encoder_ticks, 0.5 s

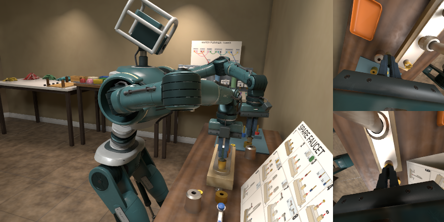R joints 109 38 -107 116 101 -79 -14, 391 -126 107, 0 -1 -100, 100 -1 0, 7. L joints 110 20 -108 86 110 -80 -13, 489 61 138, 0 0 -100, -97 -26 0, 7. Torso joints 358. Base. Camera 413 -899 458, -28 92 -26, 95 30 3
3286,2476,828,3368,3196,1144,1883,7,3300,2272,815,3032,3297,1137,1900,7,358,0,0,2048

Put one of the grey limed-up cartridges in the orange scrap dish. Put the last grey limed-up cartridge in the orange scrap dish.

3285,2476,827,3368,3195,1145,1883,0,3270,2206,798,2877,3306,1133,2056,0,359,0,0,2048
